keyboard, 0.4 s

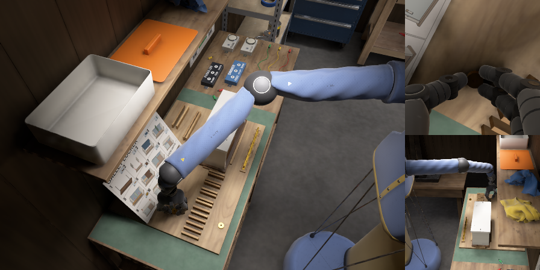R -140 1292 572, -1 100 0, 99 1 14, 16, tips 0 -19 177, 15 19 177, -15 19 178. Base. Camera 1332, -1 79 61, 100 1 0

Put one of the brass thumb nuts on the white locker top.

> r3 x15
